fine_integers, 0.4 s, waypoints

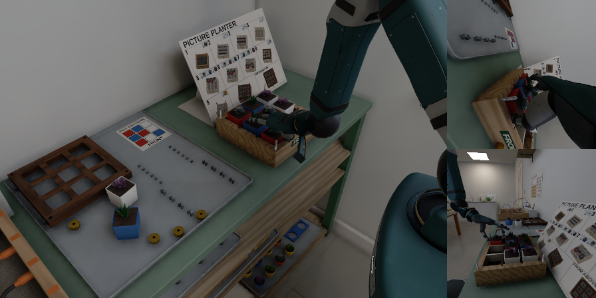R 446 -325 86, 6 -52 -85, 97 -17 17, 81, tips 15 31 123, 26 143 97, 4 111 125. Base. Camera 220 476 730, 35 -68 -65, -89 -45 -1
44635,-32506,8648,20647,16584,-3961,8109,1471,3101,12336,2641,14326,9694,424,11095,12496,0,0,0

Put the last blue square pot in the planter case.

44979,-32642,8732,20386,16216,-3717,8357,1470,2900,12436,2639,14338,9681,393,11201,12470,2,0,-1
